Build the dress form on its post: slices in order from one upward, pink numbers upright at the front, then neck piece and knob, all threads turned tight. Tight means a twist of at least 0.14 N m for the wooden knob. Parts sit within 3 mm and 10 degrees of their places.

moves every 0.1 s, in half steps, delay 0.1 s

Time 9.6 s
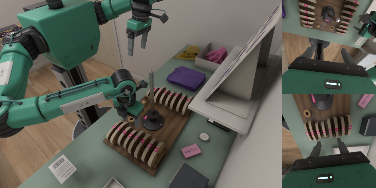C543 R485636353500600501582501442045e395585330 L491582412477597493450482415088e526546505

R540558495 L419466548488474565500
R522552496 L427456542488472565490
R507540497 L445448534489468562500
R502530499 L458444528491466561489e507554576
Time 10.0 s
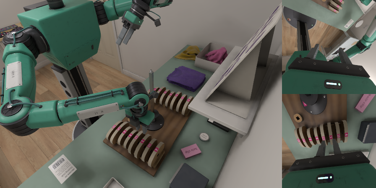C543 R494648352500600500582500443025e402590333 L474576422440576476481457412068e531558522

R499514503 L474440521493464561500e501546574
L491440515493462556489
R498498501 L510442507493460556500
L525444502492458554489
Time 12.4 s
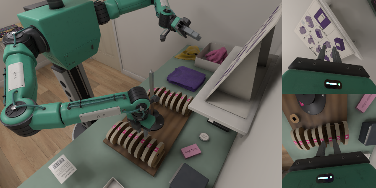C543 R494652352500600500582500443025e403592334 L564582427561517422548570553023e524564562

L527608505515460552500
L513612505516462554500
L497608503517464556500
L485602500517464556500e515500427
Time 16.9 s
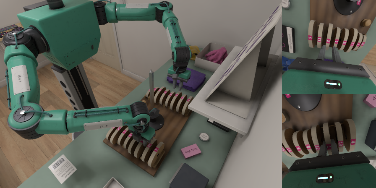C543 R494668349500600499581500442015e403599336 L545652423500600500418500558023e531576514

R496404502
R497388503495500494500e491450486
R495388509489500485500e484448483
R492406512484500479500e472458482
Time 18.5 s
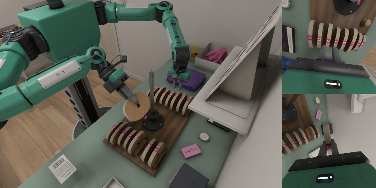C543 R488606359564561453550420465015e383578325 L544652423500600500418500558023e531577514

R490440520479498468500
R491438524477498469500
R494442529477500469500
R504444542476500467500
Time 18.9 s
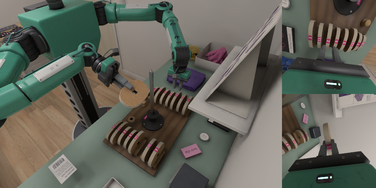C543 R487595363575539446532408478015e382577325 L544652423500600500418500558023e531577514

R514450553477500469500
R527462569480500472500e583506528
R540476583485500476500e604506540
R549490592487500482500e616508552
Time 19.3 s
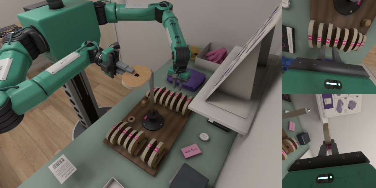C543 R492585378581511442509401494015e400579331 L545652423500600500418500558023e531576514

R549502587490500487500e604514553 L499500503
R542508573493500490500e586514553
R531518558494500492500
R516524535
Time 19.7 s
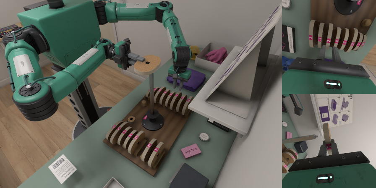C543 R502588394581501441501400500015e419582342 L545653424500600500418500558023e531577514

R507520515
R500514504
hold
hold
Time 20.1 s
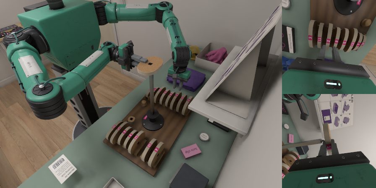C543 R503591396581500442501400501015e421584344 L545652424500600500418500558023e531577514

hold
hold
R497498499499500498500
R497498497
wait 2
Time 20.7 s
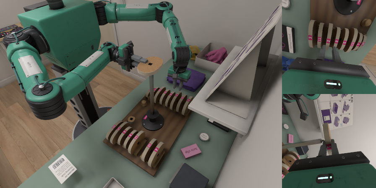C543 R503591395581500442500400501015e421584344 L545652424500600500418500558023e531577514

hold
R499508498 L495504494
R501520497502500499500 L493514485498500501500
R499530498 L492530484
R497534499 L494544487497500499500
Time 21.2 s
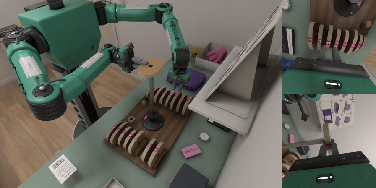C543 R504594395581500442500400500015e420585344 L544654422499600499418500558023e531578512

R498548501e499524503 L495554494e493526481
R498566501e498532505 L497550499
R496584500e497544508 L496542500
R496598500e496552511 L498530501
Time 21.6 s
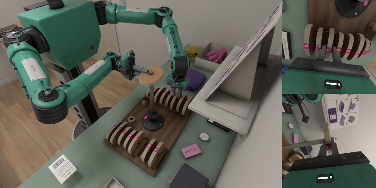C543 R504606395581500442500400500015e420591344 L544665420500600498418501558023e531583510

R497604499e495556513 L498514501
R497604499e494560516
R496606500e495558518
R496604500501502502500e496556520
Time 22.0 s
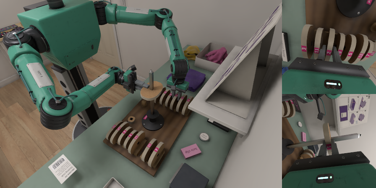C543 R504628395581499442500400501015e419602347 L544668420500600498418501558023e530585509

R496606500e497554521
R497606499e496554524
R497598499e496550524
R497584499e496544524
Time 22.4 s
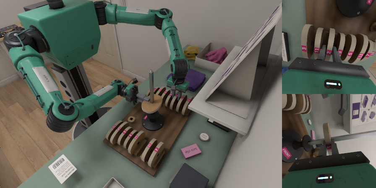C543 R504650395581500442500400501015e418614351 L544668420500600498418501558023e530585509

R496564500e498534519
R497540499
R497518499
hold
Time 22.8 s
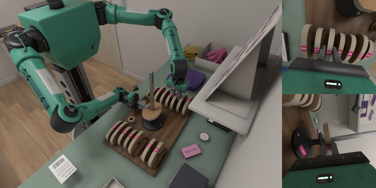C543 R504662395581500442500400501015e417621355 L544668420500600498418501558023e530585509

R497498499
R497498499500500500510 L496498500500500500485
R497498499500500500506
hold
L498498501
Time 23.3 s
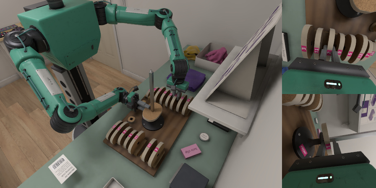C543 R504663395581501442501400500022e417622355 L544668420500600498418501558015e530585509

hold
hold
R484496509 L498482501
R472496520 L498460501
R453492528500500500500 L497426499
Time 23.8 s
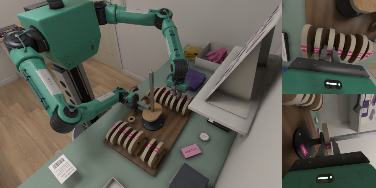C543 R503663395581501442501400500022e417622355 L544667420500600498418501558015e530584509

R442486527504500505500 L496400500e503452507
R438466504511500515500e463492468 L494386501495500494500e503442516
R442450478517500523503e451470446 L492392502491500484500e504444527
R448446463520500528500e447454437 L487408501485500476500e503454536
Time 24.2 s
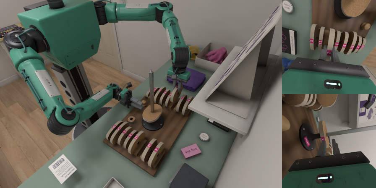C543 R492659399581507442506400496021e413622352 L543649420502600496418503558015e531575513

R452452458521500530500e446448439 L484424499480498472500e501460539
R460464457521500530500e446448445 L483436501477498469500
R467472453521500530500 L481440502477500469500
R474482453522500529500 L481442502477500469500
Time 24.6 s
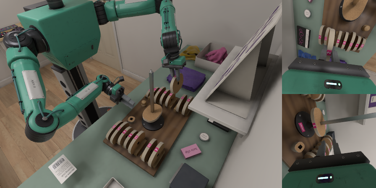C543 R482650391577533445527406481024e401612340 L540632420521596483421527555015e532565522

R476490454522502529500 L481444502479500468500
R477492451521502530500 L483442501478500466500
R480494452521500530500 L481444502477500469500
R482494451521500530500 L482440504477498469500
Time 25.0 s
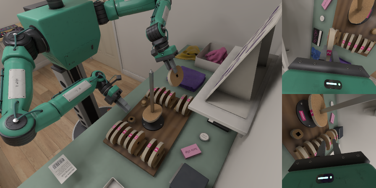C543 R477647381566557452547418467024e390603332 L537620421543585468431553548015e531561528

R485496452521500530500e461450478 L480440505476498467500
R491498451521500530500 L480440505478500466500
R501498449523500531500 L479440503479500468500e498484505
R511502448523500531500 L479438503477500469500
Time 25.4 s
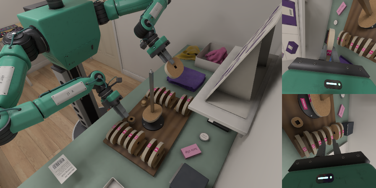C543 R475647370551577462563436456024e381593327 L533608422561565456446576537015e531559532

R524504447521500530500 L478438504476498467500
R545510444521500530500 L474440501476498467500
R563514445520500528500 L472442496479500468500
R573518444519502527500 L464446484479500468500
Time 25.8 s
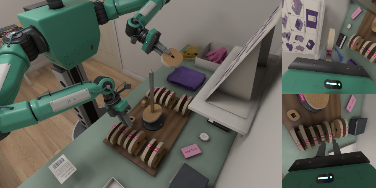C543 R480648358532592476575460447024e382588326 L528595422574541447465591522015e530556531

R579518446519502527500 L454450473477500469500e497494431
R580518443519500527500 L442464452480498472500e497496402
R576520445518500525500 L435476435484500474500e489504382
R564526453514500520500 L433490425487500482500e478510371
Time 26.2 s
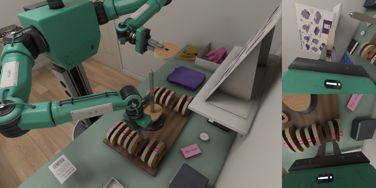C543 R497652346512599490580485443024e400588332 L519585416581515443486599507015e530555518

R549534464509500516500 L435500426490500487500e473512380
R528534480504500509500 L442510436493500490500e473518398
R510528493502500504500 L453516451494500492500e473520418
R499516498 L471522471496500495500
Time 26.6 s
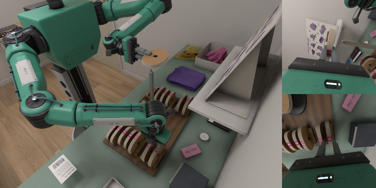C543 R508659338500600499582500442024e416591341 L506585400582502443497600500015e525557493

L485520487
L496514500
hold
hold
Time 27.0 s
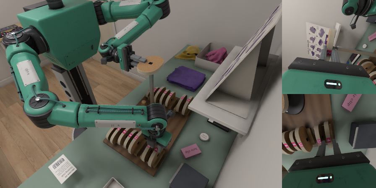C543 R508661338500600499582500442024e416592342 L502589395582499443499600498015e523561485

hold
hold
R499498503
R500498504
R501498506 L499498503499500498500
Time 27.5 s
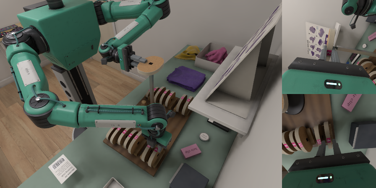C543 R508661338500600499582500442024e416592342 L502590396582499443499600498015e523561485

hold
R499496503
hold
hold
L499508503504502498500
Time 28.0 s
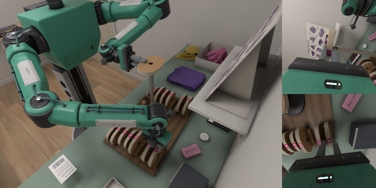C543 R509661338500600499582500442024e416592342 L502590396582499443500600498015e523561485

L500518504506504499500
L500526504
L499532503
L498542501
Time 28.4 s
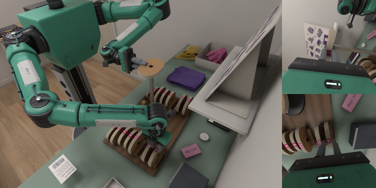C543 R509661338500600499582500442024e416592342 L503594396581500441500600501015e523562486

L498554501e496532486
L499572503e495544485
L497592503e497558484
L497602503e492566482
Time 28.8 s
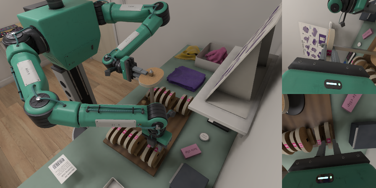C543 R509661338500600499582500442024e416592342 L503608396581500441500600501015e523569483

L499602503e491566484
L499600503e490566487
L496600502e490580498
L497602503e490614520
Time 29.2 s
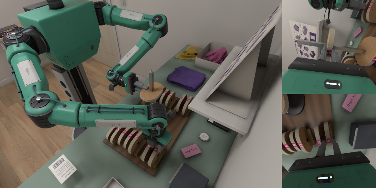C543 R509661338500600499582500442024e416592342 L503630396581500441500600500015e521583480

L497602503e487632539
L498594505e483610534
L497580503e480576518
L496558502e483556516
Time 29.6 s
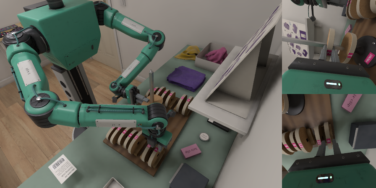C543 R509661338500600499582500442024e416592342 L503653396581500441500600500015e517610486

L496538502500500500510e487548519
L497516503500500500506e494528516
L499504503
hold
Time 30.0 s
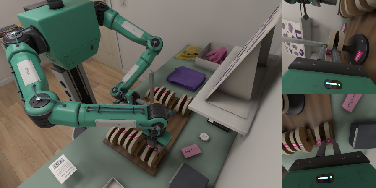C543 R509661338500600499582500442024e416592342 L502658396581500441500600501022e515617488

hold
hold
L486496513
L471494524
L458492539502500504500e496526526
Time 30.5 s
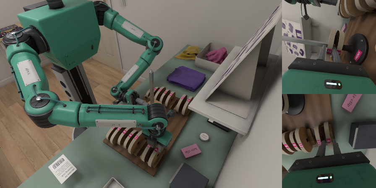C543 R509661338500600499582500442024e416592342 L501658397581500441500600501021e515617489

L458486552506500508500e501538550
L481472564512500516500e519512566
L510462566519500527503
L525460559523500531500
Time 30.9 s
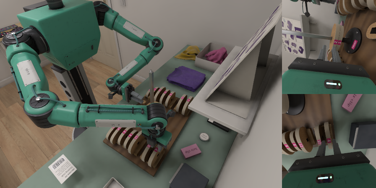C543 R508661338500600499582500442024e416592342 L495654408580512442491599507021e516622497

L530468555523500531500
L533476548523500531500e534452568
L539480546521500532500e529448568
L539486542521498532500e524452566
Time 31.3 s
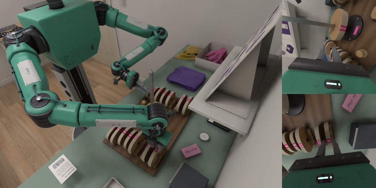C543 R509661338500600499582500442024e416592342 L502648419574540446468592524024e524613513

L540492539521498532500e520452563
L543494535522500534500
L543494535524500533500
L545494530524498533500
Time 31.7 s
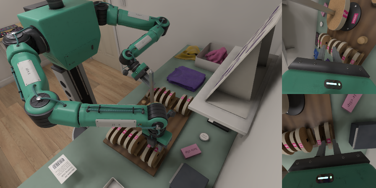C543 R509661338500600499582500442024e416592342 L512646428560567456445574539024e529600530

L547496525522498534500
L551500516522498534500
L556502507521500532500
L563506489521500532500
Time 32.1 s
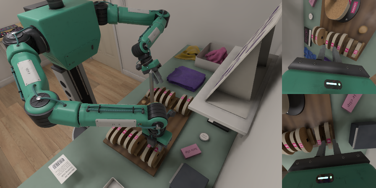C543 R509661338500600499582500442024e416592342 L522646431544584468431555548024e530594536

L570510470523500531500
L578514453523500531500e506486431
L580518445521500530500e503492420
L582520440520500528500
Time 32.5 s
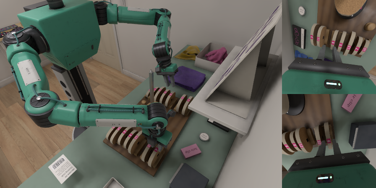C543 R509661338500600499582500442024e416592342 L538649424523596482421529555024e531590529

L580520443519500527500
L571524448517500523500
L560528457514500520500
L537532474509500511500
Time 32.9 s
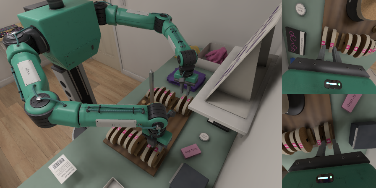C543 R509661338500600499582500442024e416592342 L555654412504600495418506557024e529591508

L516532491504500505500
L503520501
hold
hold
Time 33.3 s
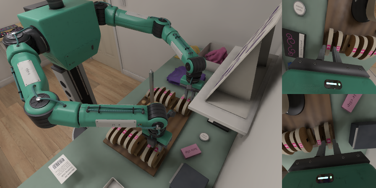C543 R509661338500600499582500442024e416592342 L559659409499600498418500557024e526594498

hold
hold
hold
L499508503
L499518503
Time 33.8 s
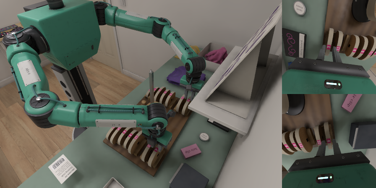C543 R509661338500600499582500442024e416592342 L559659409500600498418501557024e526594498

L499532503
L499540503
L499536503e492514484
L498524501
